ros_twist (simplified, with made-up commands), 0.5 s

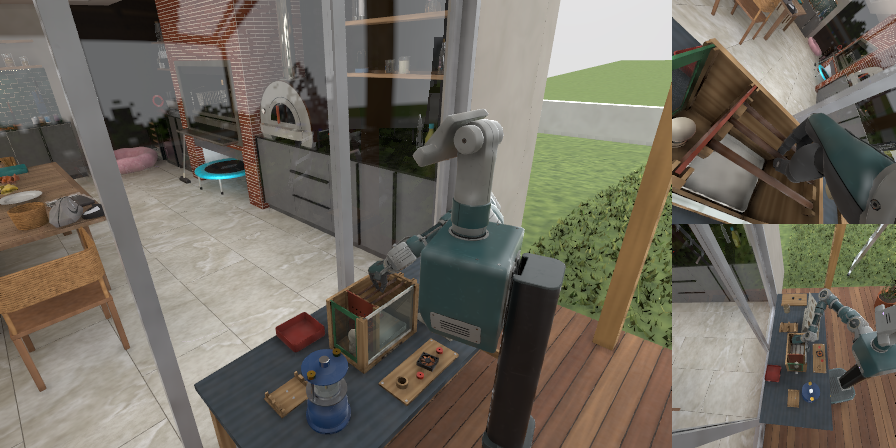R 417 -308 979, 0 -19 -98, 96 -26 5, 0, tips 16 37 125, 16 57 126, 6 44 64, -10 42 58, -22 41 52. Base. Camera -125 744 1803, 51 -75 -43, -84 -55 -5

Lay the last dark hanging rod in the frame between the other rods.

twist: {linear: {x: 0.000, y: 0.000, z: 0.000}, angular: {x: 0.00, y: 0.00, z: 0.00}}
gripper: {position: 0.004}
thumb: {thumb_x: -0.002, thumb_y: -0.021, thumb_z: 0.004}
index: {index_x: -0.003, index_y: 0.019, index_z: 0.004}
middle: {middle_x: 0.000, middle_y: 0.000, middle_z: 0.000}
ring: {ring_x: 0.000, ring_y: 0.000, ring_z: 0.000}
little: {little_x: 0.000, little_y: 0.000, little_z: 0.000}
cmd_vel: {linear: {x: 0.000, y: 0.000}, angular: {z: 0.000}}
